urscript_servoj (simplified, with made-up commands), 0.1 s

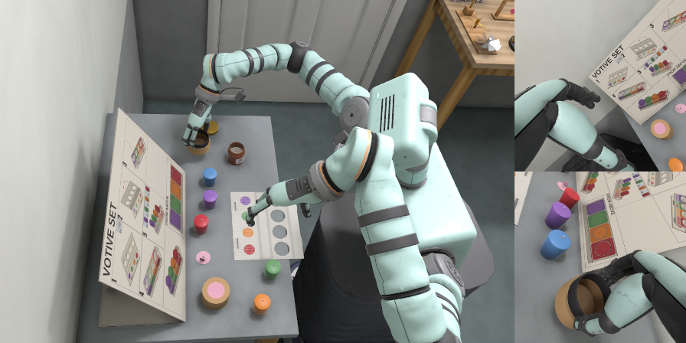R joints 46 79 -14 106 120 -82 6, 539 -309 878, 0 0 -100, 65 76 0, 51, tips 13 8 105, 17 72 106, 3 71 105. L joints 150 71 -73 107 149 -126 115, 434 129 1194, 0 0 -100, -100 0 0, 81, tips 13 10 103, 18 -89 104, 3 -90 105. Torso joints 124. Camera 611 512 1881, -18 -56 -81, -98 14 12
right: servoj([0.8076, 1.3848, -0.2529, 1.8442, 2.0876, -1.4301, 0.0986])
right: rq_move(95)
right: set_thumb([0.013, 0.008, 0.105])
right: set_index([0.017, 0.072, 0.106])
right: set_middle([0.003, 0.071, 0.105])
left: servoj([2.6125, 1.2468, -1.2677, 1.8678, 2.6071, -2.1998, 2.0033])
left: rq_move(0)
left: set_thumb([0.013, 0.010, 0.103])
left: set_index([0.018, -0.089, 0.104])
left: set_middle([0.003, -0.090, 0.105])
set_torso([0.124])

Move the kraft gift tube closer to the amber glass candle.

right: servoj([0.7970, 1.3772, -0.2541, 1.8419, 2.0784, -1.4233, 0.0906])
right: rq_move(142)
right: set_thumb([0.014, 0.020, 0.104])
right: set_index([0.017, 0.064, 0.105])
right: set_middle([0.003, 0.067, 0.105])
left: servoj([2.6139, 1.2467, -1.2680, 1.8679, 2.6079, -2.2004, 2.0042])
